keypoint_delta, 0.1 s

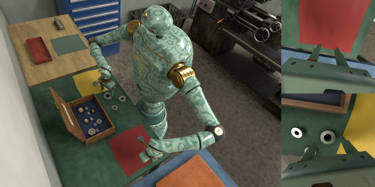R -134 1013 841, 1 100 0, -80 0 60, 79. L 131 997 374, -10 98 15, 84 0 54, 45. Base. Camera 1077, 8 77 64, 99 -10 0

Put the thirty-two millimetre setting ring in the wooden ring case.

R501511500 L500500500500500500500500500 B500500500
